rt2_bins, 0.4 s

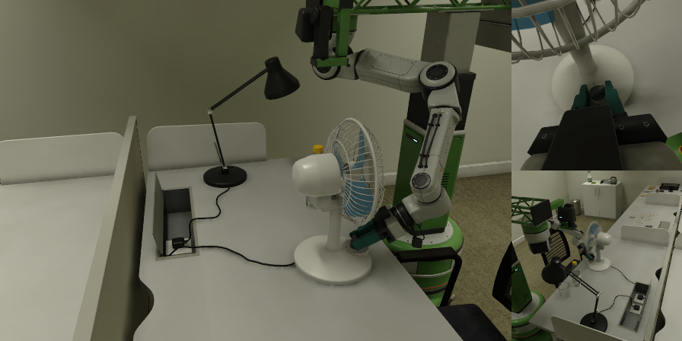R 413 479 806, 80 -19 -57, -24 -97 0, 32. Camera 856 1382 1473, -16 -89 -42, -98 19 -2

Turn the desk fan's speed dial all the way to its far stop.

0 128 128 128 128 128 69 180
